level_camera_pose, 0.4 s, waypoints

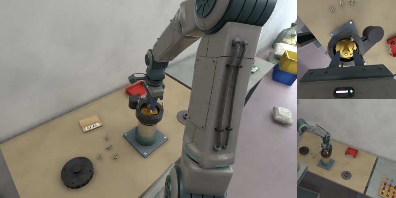R 60 514 558, 0 100 0, -34 0 94, 38. Base. Camera 1529, 7 65 76, 100 -10 0
R515629389500600500466500594038 B500500500

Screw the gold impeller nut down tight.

R515628389500600500428500569000
